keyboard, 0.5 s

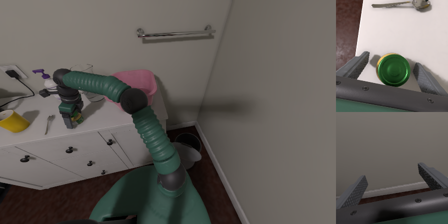R 234 605 -477, 90 34 27, 28 2 -96, 110. L -511 476 389, -40 91 -5, -12 0 99, 96. Base. Head 86 47. Camera 1302, 0 74 68, 100 0 0

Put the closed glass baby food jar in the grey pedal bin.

L> d1 x45
